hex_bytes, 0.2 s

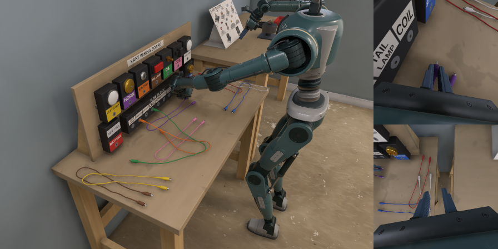R 332 603 1739, -49 86 12, 24 0 97, 28. L -9 847 1432, 23 75 62, 94 0 -35, 11. Base. Camera 882, 0 59 81, 100 1 0

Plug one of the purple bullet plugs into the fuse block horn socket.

800800800800800800BDE7F67F66D79217FA6BCFF4800800800
